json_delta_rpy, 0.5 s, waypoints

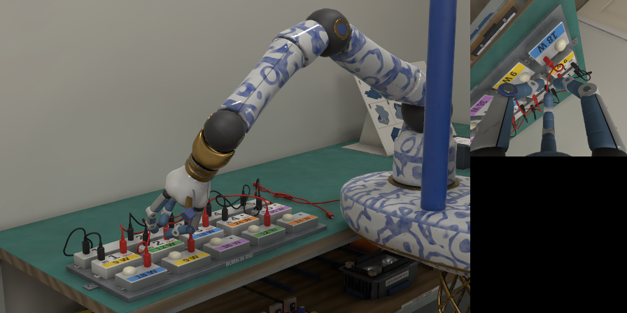R 259 602 116, 55 16 -82, 75 33 57, 19, tips 0 -16 146, 16 8 146, -16 9 146. Base. Camera -844 1443 599, 71 -66 -24, -69 -73 -2

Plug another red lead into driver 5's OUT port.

{"arm": {"position": {"x": 91.9, "y": -123.7, "z": 31.9}, "rotation": {"roll": -12.9, "pitch": 12.9, "yaw": 25.4}, "grip": 0.16, "thumb": {"thumb_x": 0.0, "thumb_y": -3.0, "thumb_z": 1.0}, "index": {"index_x": 1.3, "index_y": 1.4, "index_z": 0.3}, "middle": {"middle_x": -1.0, "middle_y": 0.9, "middle_z": -0.3}}, "base": {"forward": -0.1, "left": 0.1, "turn_left": 0.0}}
